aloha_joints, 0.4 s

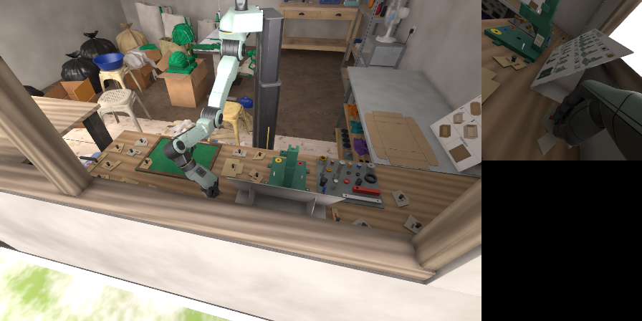R joints -61 51 56 37 -100 -75, 296 648 82, 0 0 -100, -82 58 0, 6, tips 19 41 148, 31 65 151, 8 66 149, -13 50 71. Torso joints 580. Base. Camera 239 1282 886, -10 -71 -70, -99 16 -2
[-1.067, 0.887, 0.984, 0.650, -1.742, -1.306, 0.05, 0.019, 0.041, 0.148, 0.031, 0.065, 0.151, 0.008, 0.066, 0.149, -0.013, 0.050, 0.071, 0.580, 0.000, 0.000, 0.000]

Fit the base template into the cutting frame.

[-0.961, 0.772, 1.300, 0.577, -1.721, -0.919, 0.00, 0.020, 0.047, 0.147, 0.030, 0.060, 0.149, 0.008, 0.064, 0.149, -0.013, 0.051, 0.070, 0.580, 0.000, 0.000, 0.000]
